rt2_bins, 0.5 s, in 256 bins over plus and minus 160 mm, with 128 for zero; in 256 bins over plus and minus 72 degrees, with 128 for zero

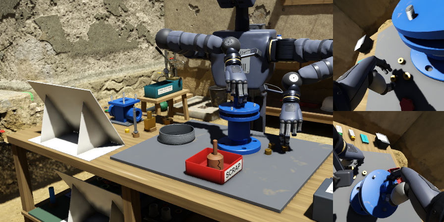R 520 138 191, 4 -2 -100, 85 52 2, 31, tips 15 23 124, 24 69 125, 7 70 126, -10 43 56, -22 42 51. L 493 303 54, 0 0 -100, -98 -18 0, 33, tips 15 -23 124, 24 -71 126, 6 -71 125, -10 -40 66, -21 -39 60. Camera 1776 532 536, -84 -47 -27, -48 88 -5

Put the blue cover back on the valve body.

0 128 128 128 128 128 128 145 126 99 136 130 144 131 130 145 134 128 128 128 128 128 128 127 128 111 128 128 128 168 128 128 128 128 128 128 128 128 128 128 128 128 128 128 128
